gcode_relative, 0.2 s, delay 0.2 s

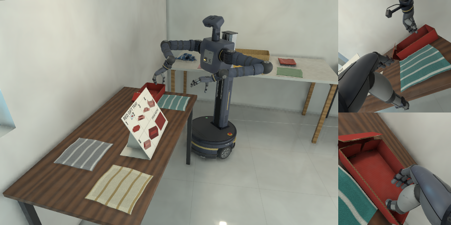R 602 -44 911, 0 0 -100, 90 -44 0, 41, tips 14 19 124, 21 75 125, 4 75 126, -12 75 122, -27 78 110. L 432 287 945, 32 -27 -91, -69 58 -42, 96, tips 15 12 123, 21 -105 124, 4 -106 125, -13 -106 121, -28 -103 103. Base. Camera 1477 1629 1703, -43 -75 -50, -86 51 -1

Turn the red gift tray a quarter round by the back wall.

T1 G91 G1 X3.3 Y11.3 Z-7.2 A-0.2 B0.0 C-5.8 S40.6
T1 M100 (index) 0.0 -1.1 0.0
T1 M100 (ring) 0.0 -1.1 0.0
